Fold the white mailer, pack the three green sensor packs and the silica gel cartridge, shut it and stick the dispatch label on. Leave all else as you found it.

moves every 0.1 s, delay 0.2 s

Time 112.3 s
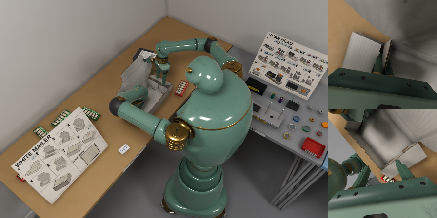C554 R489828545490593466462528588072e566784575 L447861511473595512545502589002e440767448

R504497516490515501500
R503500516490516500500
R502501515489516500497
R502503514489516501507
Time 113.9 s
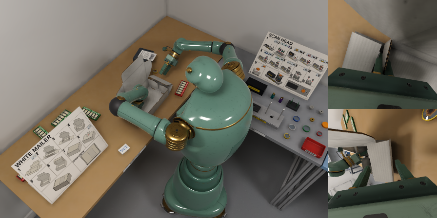C554 R490838565444564448532575557070e589793573 L447861511473595512545502589002e440767448

R496505497499502500497
R499501499
hold
hold
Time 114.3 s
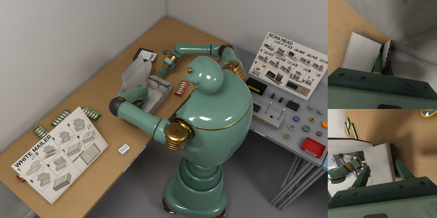C554 R487841564442563449535577554072e588795572 L447861511473595512545502589002e440767448

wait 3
R495506495500501500484
R490512489500502500480
R489510486501503501500
R490503488503503501500
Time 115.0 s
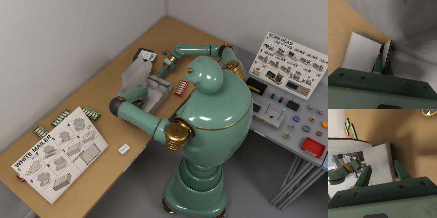C554 R485844562441563449535577554052e587797572 L447861511473595512545502589002e440767448

R490499488505503499500
R489499487507502498504
R488501484510503497500
R489503484512503496500
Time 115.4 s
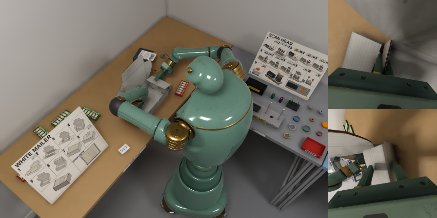C554 R481844556440567456538572557056e585797572 L447861511473595512545502589002e440767448

R492504488512502496500
R496504494511502496500
R498505497511502495500
R498505497511501495496
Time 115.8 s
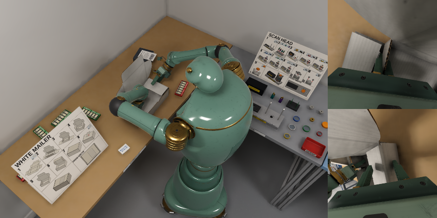C554 R478846552442576471544559567057e581795573 L447861511473595512545502589002e440767448

R498505499510501496500
R499505499510502498494
R500506500510502498500
R500507499509501498490
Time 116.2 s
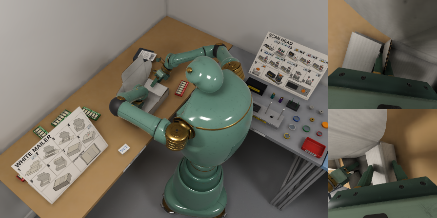C554 R478847552447583485549545574048e578794573 L447861511472595512545502589002e440767448

R501508501511501497500
R501509500513501498490
R502509503514501497490
R502507503513501496490
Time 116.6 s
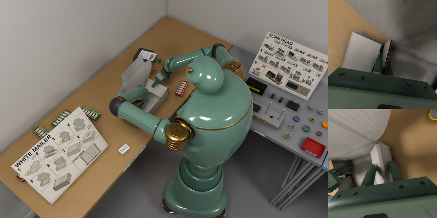C554 R478849553449586502553529580030e575794573 L447861511472595512545502589002e440767448

R502505505512501497485
R502504504511501498490
R502504502511500496492
R502503501511500494493
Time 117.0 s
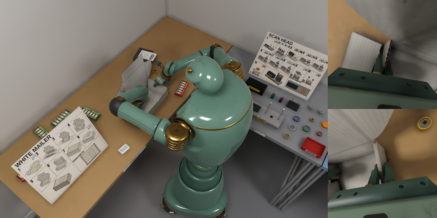C554 R479851555453586519555512583013e572796572 L447861511472595512545502589002e440767448

R501502501506500495495
hold
hold
hold
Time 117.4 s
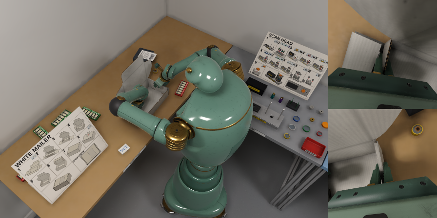C554 R480851555458586528556499583009e567796571 L447861511472595512545502589002e440767448

hold
R501502500
R501504500
R501509500
R501515500
R501520500e500505498
R501525500499500499508
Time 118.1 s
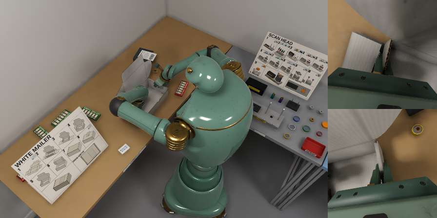C554 R480851555458586528556500583009e567796571 L447861511472595512545502589002e440768448

R501525500
R501526500
R499501502500500500500 L499501502500500500500
R498493502
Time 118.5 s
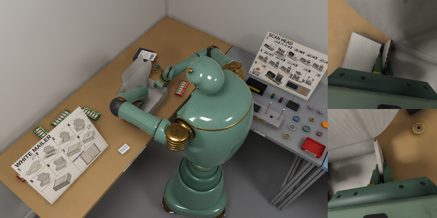C554 R480855555457586529555499583009e567797570 L447861511472595512545502589002e440768448

hold
R500498499499500501508
R500497499 L500502498
hold
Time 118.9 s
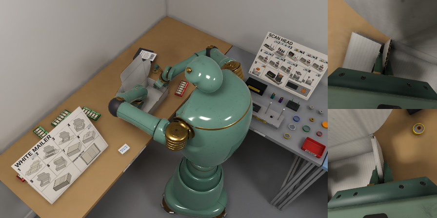C554 R479854555458586529556499583010e567797571 L447861511474596514545500589002e439768447

R500498500499500500490
R500498499
hold
R500500499 L500503498
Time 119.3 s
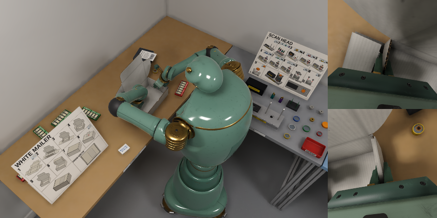C554 R479854556459586530556498583009e567797571 L447861511474596513545500589002e439768447

R500502499 L500504498
R501503499 L500505499
R501503499 L500505499
R500503499 L500506499
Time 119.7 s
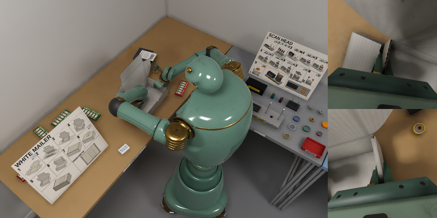C554 R479855556458586529556499583009e567797570 L447861511474596513545501589002e440768447

hold
hold
R500500499500500500507
hold
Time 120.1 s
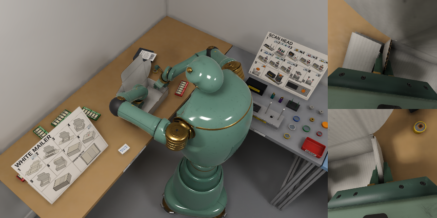C554 R479855556458586529556500583009e567798570 L447861511473595512545502589002e440768448

R500502499
R500504499
R500505499
R500506499
